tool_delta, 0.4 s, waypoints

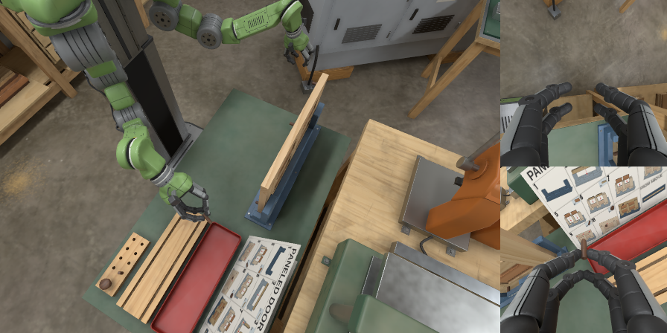R -132 754 206, 58 71 -39, -76 31 -57, 4, tips 19 -9 147, 18 11 147, -18 5 146, -18 -6 146. L 224 802 885, 34 93 10, 82 -25 -51, 35, tips 19 25 146, 18 -26 147, -18 -26 147, -18 25 147. Base. Camera 972, 1 91 42, 100 -1 0

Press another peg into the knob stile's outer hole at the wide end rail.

R512402499501520452496t500513494i500480491m500485492r500514493 L500500500500500500499t500500500i500500500m500500500r500499500 B500500500
